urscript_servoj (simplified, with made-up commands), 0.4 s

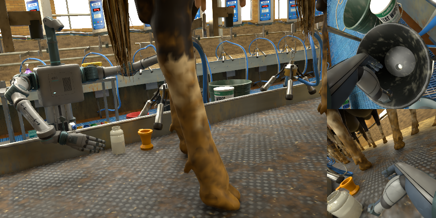R joints 87 17 45 45 51 -52 -30, 683 -5 258, -26 85 -46, 95 30 1, 92, tips 15 -6 122, 21 100 120, 4 102 123, -13 100 119, -28 99 100. L joints 101 98 99 56 -67 -138 98, 240 751 406, -15 -46 -88, 18 -88 44, 68, tips 15 -6 122, 21 -89 123, 4 -89 123, -12 -90 119, -27 -90 104. Torso joints 728. Camera 1968 -396 664, -84 51 -21, 53 84 -9
right: servoj([1.5174, 0.3008, 0.7779, 0.7803, 0.8962, -0.9076, -0.5290])
right: rq_move(2)
right: set_thumb([0.015, -0.006, 0.122])
right: set_index([0.021, 0.100, 0.120])
right: set_middle([0.004, 0.102, 0.123])
right: set_ring([-0.013, 0.100, 0.119])
right: set_little([-0.028, 0.099, 0.100])
left: servoj([1.7688, 1.7143, 1.7286, 0.9827, -1.1704, -2.4089, 1.7117])
left: rq_move(67)
left: set_thumb([0.015, -0.006, 0.122])
left: set_index([0.021, -0.089, 0.123])
left: set_middle([0.004, -0.089, 0.123])
left: set_ring([-0.012, -0.090, 0.119])
left: set_little([-0.027, -0.090, 0.104])
set_torso([0.728])

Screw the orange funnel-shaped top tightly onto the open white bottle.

right: servoj([1.4399, 0.2742, 0.8730, 0.8374, 0.9464, -1.0087, -0.5444])
right: rq_move(0)
right: set_thumb([0.015, -0.008, 0.122])
right: set_index([0.021, 0.101, 0.120])
right: set_middle([0.004, 0.103, 0.123])
right: set_ring([-0.013, 0.103, 0.119])
right: set_little([-0.028, 0.100, 0.099])
left: servoj([1.7732, 1.8669, 1.8257, 1.4124, -0.8347, -2.6058, 1.9629])
left: set_middle([0.004, -0.090, 0.123])
left: set_ring([-0.012, -0.089, 0.119])
left: set_little([-0.027, -0.091, 0.104])
